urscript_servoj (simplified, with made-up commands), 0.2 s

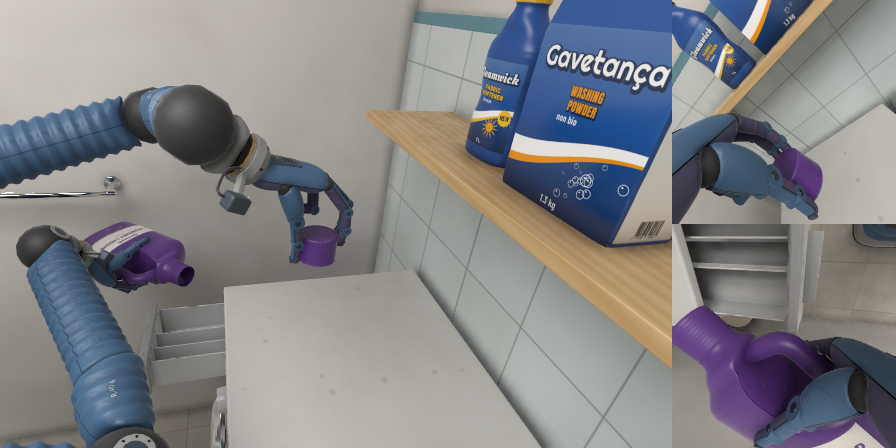R joints 72 -4 -89 116 -151 82 71, 450 404 106, 66 74 -10, -11 -4 -99, 82, tips 7 8 146, 25 103 142, 7 108 142, -9 110 136. L joints 105 23 -80 102 51 -100 82, 766 -9 366, 24 7 -97, -94 -21 -25, 54, tips 14 -10 146, 24 -79 143, 6 -79 144, -10 -36 57. Torso joints 346. Camera 646 -496 675, 26 84 -48, 96 -25 8
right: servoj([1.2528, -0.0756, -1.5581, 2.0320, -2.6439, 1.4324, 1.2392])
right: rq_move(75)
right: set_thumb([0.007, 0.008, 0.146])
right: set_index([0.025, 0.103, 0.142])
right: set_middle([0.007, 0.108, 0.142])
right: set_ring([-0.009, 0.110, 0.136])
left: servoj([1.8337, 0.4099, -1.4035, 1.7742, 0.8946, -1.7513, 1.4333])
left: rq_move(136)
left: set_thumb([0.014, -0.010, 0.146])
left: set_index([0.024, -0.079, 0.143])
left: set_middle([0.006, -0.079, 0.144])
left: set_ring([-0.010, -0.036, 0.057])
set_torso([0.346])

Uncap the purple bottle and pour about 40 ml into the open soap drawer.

right: servoj([1.2476, -0.0719, -1.5486, 2.0344, -2.6371, 1.4239, 1.2423])
right: rq_move(108)
right: set_thumb([0.017, 0.060, 0.142])
right: set_index([0.021, 0.063, 0.139])
right: set_middle([0.006, 0.083, 0.140])
right: set_ring([-0.011, 0.098, 0.138])
left: rq_move(170)
left: set_thumb([0.018, -0.060, 0.142])
left: set_index([0.020, -0.046, 0.133])
left: set_middle([0.006, -0.048, 0.132])
left: set_ring([-0.009, -0.035, 0.058])
